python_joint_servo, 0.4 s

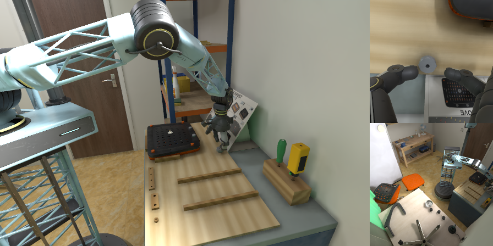R joints -45 71 37 75 -46 49 -48, 378 738 55, -3 2 -100, -78 63 3, 46, tips 0 -36 158, 30 122 159, 0 34 161, -30 125 157. Torso joints 688. Base. Camera 798 -8 588, -60 68 -43, 77 64 -5
arm.servo_j([-0.785, 1.244, 0.651, 1.305, -0.811, 0.855, -0.830])
arm.gripper.move(0.046)
arm.move_thumb(0.000, -0.036, 0.158)
arm.move_index(0.030, 0.122, 0.159)
arm.move_middle(0.000, 0.034, 0.161)
arm.move_ring(-0.030, 0.125, 0.157)
torso.move(0.688)
base.move(0.000, 0.000, 0.000)

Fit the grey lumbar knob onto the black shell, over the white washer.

arm.servo_j([-0.789, 1.252, 0.642, 1.303, -0.817, 0.842, -0.821])
arm.gripper.move(0.047)
arm.move_index(0.030, 0.126, 0.156)
arm.move_middle(0.000, 0.034, 0.160)
